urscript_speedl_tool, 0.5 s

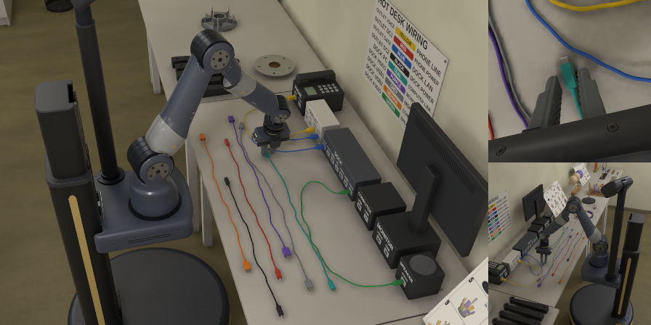R 108 1259 1536, -8 97 25, 94 0 33, 21. Base. Camera 1280, 1 65 76, 100 -2 0

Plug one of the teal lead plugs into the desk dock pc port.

speedl(in_tool([-0.001, 0.001, 0.012, 0.00, 0.00, 0.02]), a=5)
rq_move(255)
set_base([0.000, 0.000, 0.000])
